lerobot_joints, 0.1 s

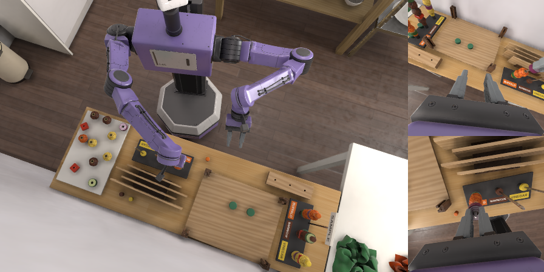R joints 115 -10 65 44 -17 -108 -85, 570 67 187, 0 1 -100, -21 -98 -1, 17. L joints 152 85 53 135 52 92 23, 472 301 249, 67 0 -74, 0 -100 0, 39. Torso joints 699. Base. Camera 701 207 1303, -23 -3 -97, -12 99 0
{"right_j1.pos": 115.1, "right_j2.pos": -10.2, "right_j3.pos": 64.5, "right_j4.pos": 44.0, "right_j5.pos": -17.2, "right_j6.pos": -107.7, "right_j7.pos": -85.1, "right_grip.pos": 18, "left_j1.pos": 152.2, "left_j2.pos": 85.0, "left_j3.pos": 53.3, "left_j4.pos": 134.7, "left_j5.pos": 51.9, "left_j6.pos": 91.8, "left_j7.pos": 23.2, "left_grip.pos": 41, "t1.pos": 699.4, "forward.pos": 0.0, "left.pos": 0.0, "turn_left.pos": 0.0}

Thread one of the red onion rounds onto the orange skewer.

{"right_j1.pos": 113.1, "right_j2.pos": -9.4, "right_j3.pos": 63.6, "right_j4.pos": 46.8, "right_j5.pos": -20.5, "right_j6.pos": -103.3, "right_j7.pos": -86.1, "right_grip.pos": 18, "left_j1.pos": 152.2, "left_j2.pos": 84.9, "left_j3.pos": 53.2, "left_j4.pos": 134.6, "left_j5.pos": 52.0, "left_j6.pos": 91.7, "left_j7.pos": 23.2, "left_grip.pos": 41, "t1.pos": 699.1, "forward.pos": 0.0, "left.pos": 0.0, "turn_left.pos": 0.0}
